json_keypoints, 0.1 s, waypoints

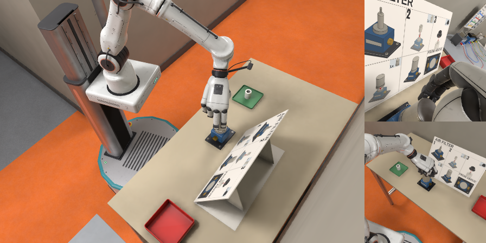R 606 -84 139, -2 0 -100, 18 -98 0, 45, tips 21 33 176, 34 99 178, 9 99 178, -14 60 80, -31 59 72. Base. Camera 809 -790 1103, -29 53 -80, 92 38 -9
{"arm": {"points": [607.9, -84.0, 258.8, 600.0, -52.6, 138.8, 611.3, -116.2, 138.8], "thumb": [21.4, 33.0, 176.4], "index": [33.6, 98.6, 178.1], "middle": [8.6, 99.2, 177.5], "ring": [-14.4, 59.7, 80.0], "little": [-31.2, 59.2, 72.4]}, "base": [0.0, 0.0, 0.000]}

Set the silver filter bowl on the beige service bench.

{"arm": {"points": [605.7, -85.2, 260.4, 584.9, -69.0, 140.7, 623.3, -102.0, 140.2], "thumb": [22.0, 49.0, 172.8], "index": [32.6, 90.9, 176.0], "middle": [8.6, 92.7, 175.3], "ring": [-14.6, 60.9, 79.4], "little": [-30.1, 58.3, 73.6]}, "base": [0.3, -0.9, 0.000]}
